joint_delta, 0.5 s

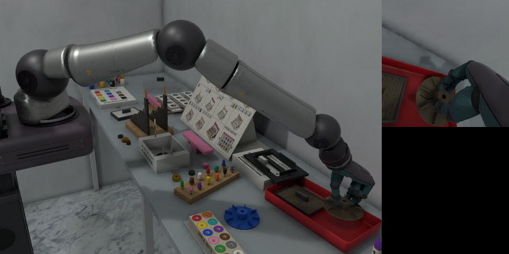R joints 45 75 14 46 10 27 -38, 666 -423 86, 0 1 -100, 96 -26 -1, 18, tips 15 30 124, 24 62 125, 7 64 125, -10 43 56, -22 42 51. Torso joints 748. Base. Camera -23 -860 599, 45 80 -40, 87 -49 1

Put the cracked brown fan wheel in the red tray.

R500516502483499498496485t503527490i499487496m498486494r500500500l500500500 B500500500
